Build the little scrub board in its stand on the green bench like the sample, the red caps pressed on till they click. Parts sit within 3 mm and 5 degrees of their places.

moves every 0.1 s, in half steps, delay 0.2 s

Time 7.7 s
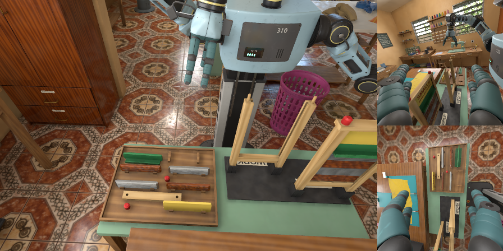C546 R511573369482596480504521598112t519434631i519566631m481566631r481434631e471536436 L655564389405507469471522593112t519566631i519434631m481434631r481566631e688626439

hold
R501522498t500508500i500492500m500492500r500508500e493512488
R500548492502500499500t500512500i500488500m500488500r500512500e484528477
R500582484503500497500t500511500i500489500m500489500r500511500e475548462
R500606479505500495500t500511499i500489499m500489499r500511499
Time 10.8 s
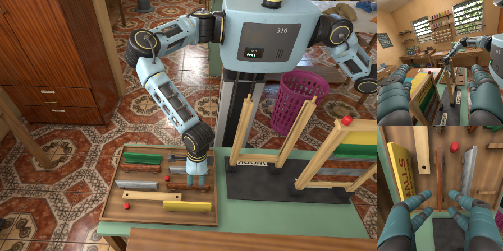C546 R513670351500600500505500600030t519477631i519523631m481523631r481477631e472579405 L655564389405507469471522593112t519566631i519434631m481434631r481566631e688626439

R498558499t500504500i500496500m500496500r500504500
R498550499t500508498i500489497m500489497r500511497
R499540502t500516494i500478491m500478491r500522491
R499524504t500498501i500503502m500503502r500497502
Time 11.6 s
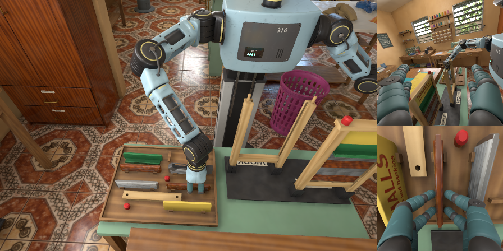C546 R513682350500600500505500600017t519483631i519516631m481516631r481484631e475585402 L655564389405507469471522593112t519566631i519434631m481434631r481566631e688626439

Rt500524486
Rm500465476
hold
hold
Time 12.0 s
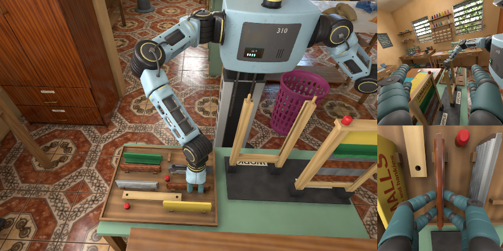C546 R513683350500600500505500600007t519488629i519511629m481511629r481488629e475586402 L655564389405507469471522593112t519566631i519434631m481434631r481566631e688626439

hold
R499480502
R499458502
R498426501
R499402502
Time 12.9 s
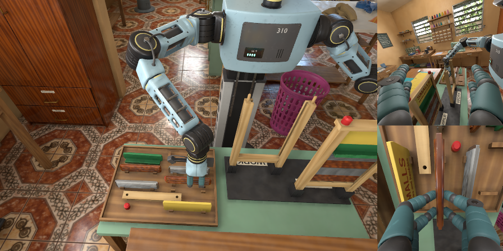C546 R513668350500600499505501600007t519488629i519511629m481511629r481488629e471579405 L655564389405507469471522593112t519566631i519434631m481434631r481566631e688626439

R508352515490500499500
R512352516488500499500
R517352519484500498500e482450541
R521354522480500499500t500522488m500465475
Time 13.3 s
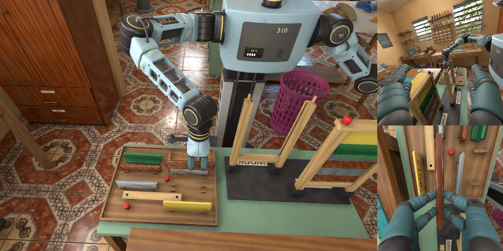C546 R514645351500600494505506600007t519488629i519511629m481511629r481488629e467570412 L655564389405507469471522593112t519566631i519434631m481434631r481566631e688626439

R524354525480500499500
R528354526480500499500
R530356527482500497500
R532356526482500497500e508452523
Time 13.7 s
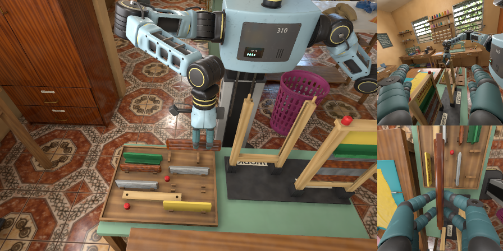C546 R517622354501599484505516599007t519488629i519511629m481511629r481488629e464562418 L655564389405507469471522593112t519566631i519434631m481434631r481566631e688626439

R540360528482498497500
R550364528484498500500
R571378530492500500500
R591394530502500501500
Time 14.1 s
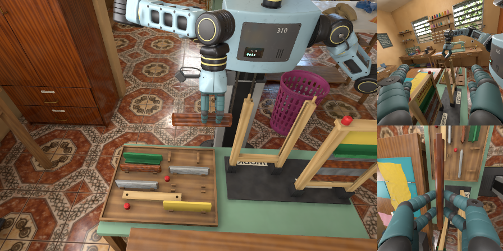C546 R522599357503596474505526596007t519488629i519511629m481511629r481488629e464555423 L655564389405507469471522593112t519566631i519434631m481434631r481566631e688626439

R615422528512500501500
R629448528518500501500e604438448
R640472526524500503500e617448445
R640486526527500501500e623460445
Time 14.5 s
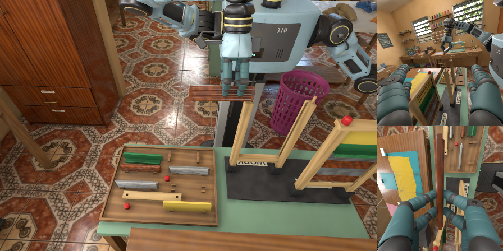C546 R536581362502596472505528596007t519488629i519511629m481511629r481488629e473545419 L655563389405507469471522593112t519566631i519434631m481434631r481566631e688626439

R632498524529500502500e623476447
R618504522527500501500e612488454
R601514524521500500500
R586522526515500500500
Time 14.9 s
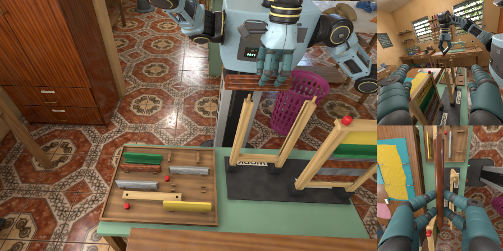C546 R561577366500599488505512599007t519488629i519511629m481511629r481488629e497537409 L655564389405507469471522593112t519566631i519434631m481434631r481566631e688626439

R567526527509500498500
R551526525506500500500
R530518519
hold
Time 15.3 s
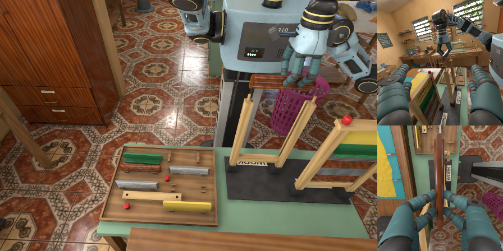C546 R574580369499600496505504600007t519488629i519511629m481511629r481488629e506537405 L655564389405507469471522593112t519566631i519434631m481434631r481566631e688626439

R505504505
hold
hold
hold
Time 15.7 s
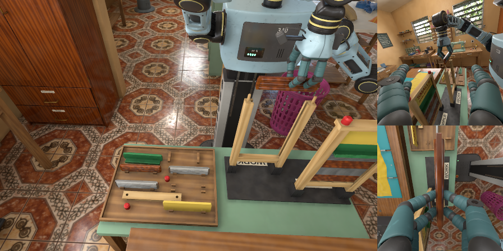C546 R578582371499600498505502600007t519488629i519511629m481511629r481488629e509538404 L655564389405507469471522593112t519566631i519434631m481434631r481566631e688626439

R497514503501498498500
R496530505
R496544505
R495550505
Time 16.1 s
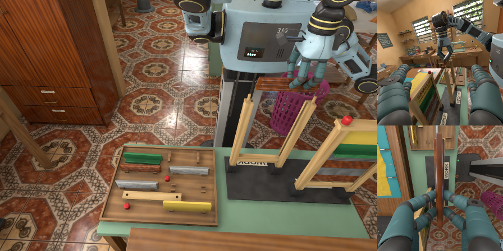C546 R578584371500600498504502600007t519488629i519511629m481511629r481488629e509538404 L655564389405507469471522593112t519566631i519434631m481434631r481566631e688626439

R497548503
R497544503
R497548503
R497558503498498499500
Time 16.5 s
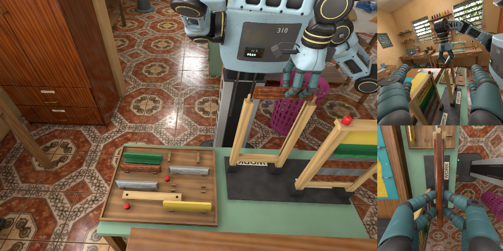C546 R578592372500600498504502600007t519488629i519511629m481511629r481488629e507540403 L655564389405507469471522593112t519566631i519434631m481434631r481566631e688626439

R497586503
R497612503496500499500e499528481
R499632504
R499640504496500501500
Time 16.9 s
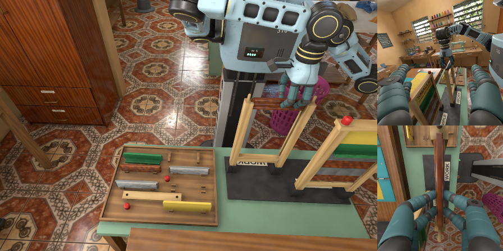C546 R578602372500600497503502600007t519488629i519511629m481511629r481488629e506543401 L655564389405507469471522593112t519566631i519434631m481434631r481566631e688626439

R499644504496500501500
R497646503494500500500
R496646505
R496644505
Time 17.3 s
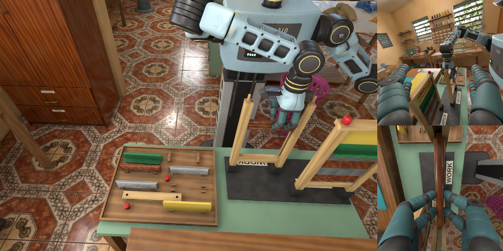C546 R578625371499600495504505600007t519488629i519511629m481511629r481488629e507549397 L655564389405507469471522593112t519566631i519434631m481434631r481566631e688626439

R497632503496500499500
R497616503
R499586504t500521489
R497558503t500516493i500472483m500472483r500529483e521522491
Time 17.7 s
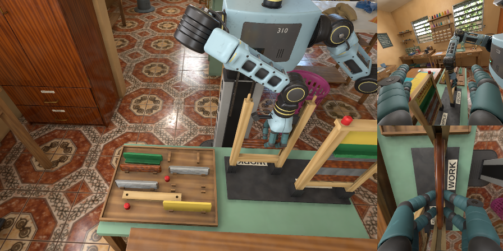C546 R578648372499600494504506600007t519488629i519511629m481511629r481488629e511558392 L655564389405507469471522593112t519566631i519434631m481434631r481566631e688626439

R497532503t500506498i500490496m500490496r500511496e514510496
Rt500499500i500501500m500501500r500499500
Rt500497500i500503500m500503500r500497500
hold
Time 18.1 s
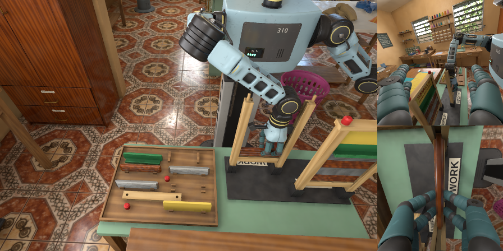C546 R578658372500600493504507600009t519487630i519512629m481512630r481487630e514563390 L655564389405507469471522593112t519566631i519434631m481434631r481566631e688626439

R499500502
hold
hold
hold
R498472501
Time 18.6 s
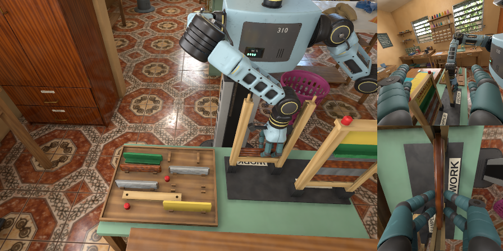C546 R578658372500600493504507600014t519484630i519514629m481514629r481484630e514563390 L655564389405507469471522593112t519566631i519434631m481434631r481566631e688626439

R498444501
R498406501i500501500m500501500
R498378501t500498501i500503501m500503501r500498501
R497360503t500497501i500504501m500504501r500497501
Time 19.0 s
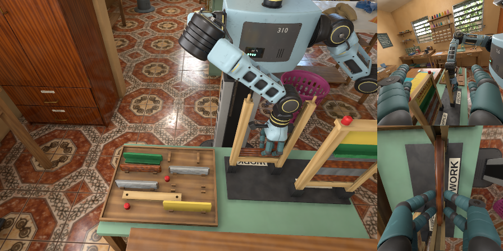C546 R578655372500600493504507600014t519484630i519514629m481514629r481484630e513561391 L655564389405507469471522593112t519566631i519434631m481434631r481566631e688626439

R497352503t500497501r500497501
R497350503i500503501m500503501
R499348502
R499348504
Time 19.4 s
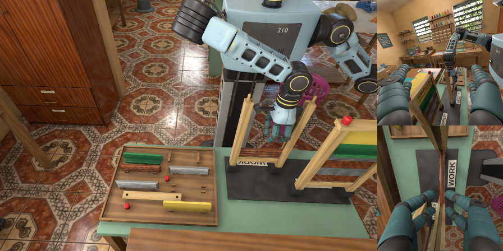C546 R578634372500600492504508600020t519482630i519518630m481518630r481482631e508552395 L655564389405507469471522593112t519566631i519434631m481434631r481566631e688626439

R497348503t500499500r500499500
R497348503
R493350502t500496500i500504500m500504500r500495500e503456534
R469364498498500499500r500496500
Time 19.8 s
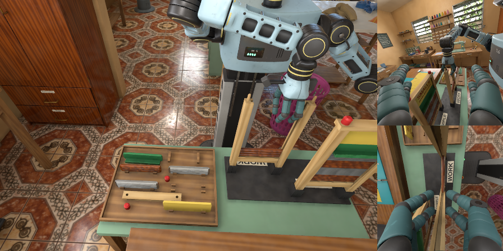C546 R578610372500600492504508600022t519481631i519519631m481519631r481481631e505545400 L655564389405507469471522593112t519566631i519434631m481434631r481566631e688626439

R440384492494500498500
R402424485488500499500
R375460480482500497500
R357486477478500498500
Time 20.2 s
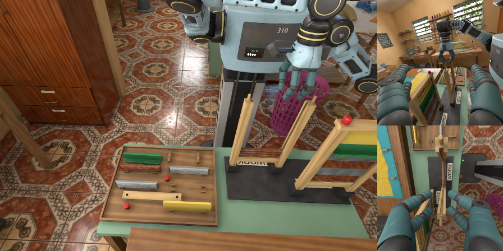C546 R574588371500600491504509600029t519477631i519523631m481523631r481478631e503538405 L655564389405507469471522593112t519566631i519434631m481434631r481566631e688626439

R351500477476500497500
R351512477475500499500e381540562
R355526478477500500500e386550566
R366552483484500500500
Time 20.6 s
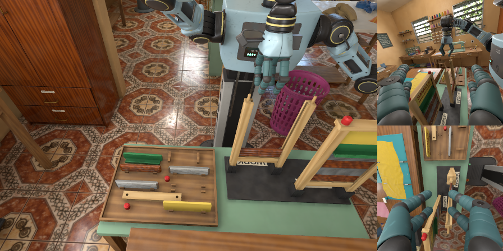C546 R554583367503598480504519598030t519477631i519523631m481523631r481477631e485540413 L655564389405507469471522593112t519566631i519434631m481434631r481566631e688626439

R379578487
R402606494500500500500
R428626499508502502500
R449638505514502502500
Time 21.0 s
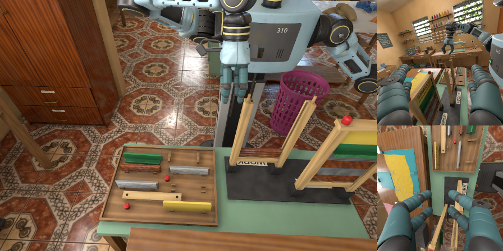C546 R532590364504595470504529595030t519477631i519523631m481523631r481477631e467550423 L655564389405507469471522593112t519566631i519434631m481434631r481566631e688626439

R460644508518500503500e482546497
R466646509520500503500
R468646510522500504500
R470646510524500503500
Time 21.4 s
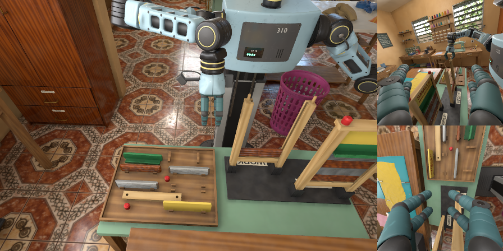C546 R522611363503597476504524597030t519477631i519523631m481523631r481477631e461560425 L655564389405507469471522593112t519566631i519434631m481434631r481566631e688626439

R475646510526500503500
R478646511522500502500e509538467
R482646512516500502500
R484644514510500501500e510556470
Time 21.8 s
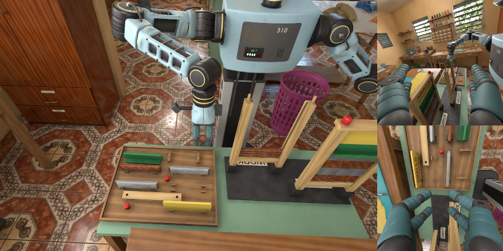C546 R516638365501600491504508600030t519477631i519523631m481523631r481477631e461568420 L655564389405507469471522593112t519566631i519434631m481434631r481566631e688626439

R487638515508500500500
R492616514
R495588511504500501500
R498554508
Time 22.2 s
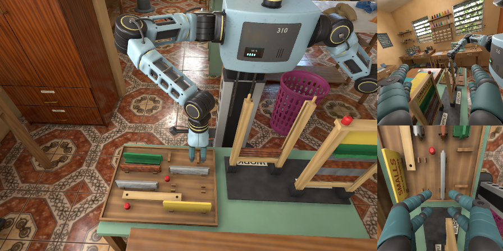C546 R514658367501600498504502600030t519477631i519523631m481523631r481477631e462574416 L655564389405507469471522593112t519566631i519434631m481434631r481566631e688626439

hold
hold
hold
hold
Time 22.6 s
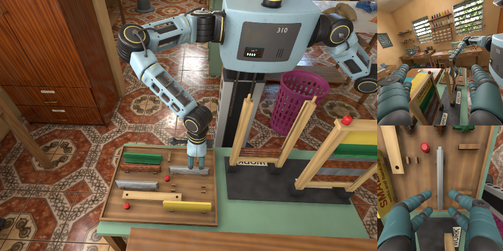C546 R514670368500600500504500600030t519477631i519523631m481523631r481477631e464579414 L655564389405507469471522593112t519566631i519434631m481434631r481566631e688626439

R499520502498502499500
R501540502t500504500i500496500m500496500r500504500
R501556502500502500500t500506498i500490497m500490497r500510497
R500558500t500503500i500496500m500496500r500504500
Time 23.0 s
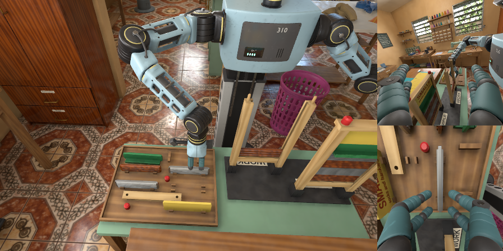C546 R514672368500600500504500600030t519477631i519523631m481523631r481477631e464579414 L655564389405507469471522593112t519566631i519434631m481434631r481566631e688626439

R499550502t500508498i500487496m500487496r500513496
R499540502t500500501i500502501m500502501r500498501
R499524502t500506498i500490497m500490497r500510497
Rt500497501i500506502m500506502r500494502
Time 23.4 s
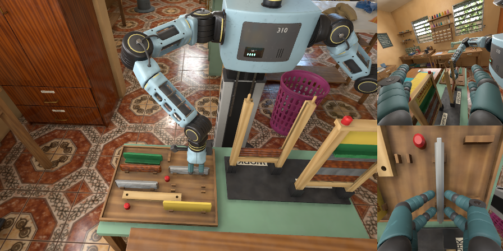C546 R514680368500600500505500600013t519485629i519513629m481514629r481486629e466583411 L655564389405507469471522593112t519566631i519434631m481434631r481566631e688626439

Ri500505502
Rt500501501i500498500m500497500r500503500
Rt500514495i500478491m500478491r500522491
Rt500523488i500465479m500464479r500536479
